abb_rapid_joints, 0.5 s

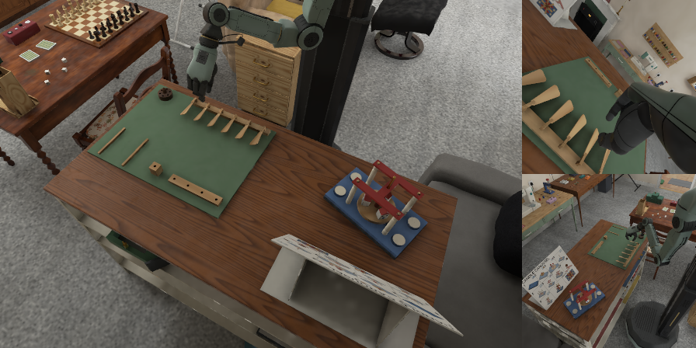R joints 52 6 109 26 -87 -53, 453 -324 1029, 1 -12 -99, 100 6 0, 16, tips 20 31 148, 20 80 150, 8 53 89, -13 48 80. Torso joints 835. Base. Camera 1226 194 1851, -53 -20 -82, -38 92 2
MoveAbsJ [52.1,6.3,108.9,26.0,-87.4,-52.5], vmax, fine, tool0;
g_MoveTo 16.0;
Set_thumb [19.6,31.3,148.3];
Set_index [20.4,80.4,149.8];
Set_middle [8.0,52.5,89.4];
Set_ring [-13.5,48.3,80.0];
Set_torso [834.8];
Set_base [0.0,0.0,0.0];

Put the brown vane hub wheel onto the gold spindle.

MoveAbsJ [63.9,18.8,86.0,32.0,-85.5,-62.5], vmax, fine, tool0;
Set_thumb [19.8,31.3,148.3];
Set_index [20.3,80.5,149.8];
Set_middle [7.8,52.9,89.2];
Set_ring [-14.2,48.3,79.5];
Set_base [0.2,0.0,0.0];
